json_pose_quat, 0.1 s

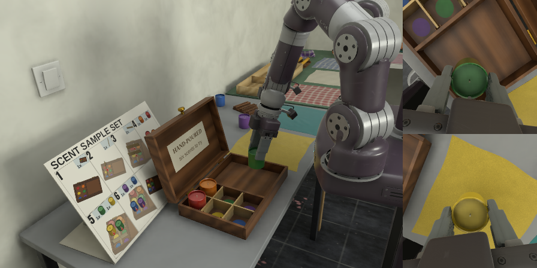R 364 -221 131, 23 13 -97, 51 -86 1, 51. L 321 25 130, 22 14 -97, 58 -82 1, 51. Base. Camera 84 901 650, 39 -80 -45, -91 -41 -6
{"right": {"position": [0.364, -0.221, 0.131], "rotation": [0.031, -0.956, -0.262, -0.128], "gripper": 0.051}, "left": {"position": [0.321, 0.025, 0.130], "rotation": [0.036, -0.944, -0.301, -0.125], "gripper": 0.051}, "base": [0.000, 0.000, 0.000]}

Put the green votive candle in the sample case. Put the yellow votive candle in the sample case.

{"right": {"position": [0.364, -0.222, 0.131], "rotation": [0.033, -0.956, -0.261, -0.130], "gripper": 0.041}, "left": {"position": [0.322, 0.024, 0.130], "rotation": [0.038, -0.945, -0.301, -0.125], "gripper": 0.041}, "base": [-0.014, 0.019, 0.010]}
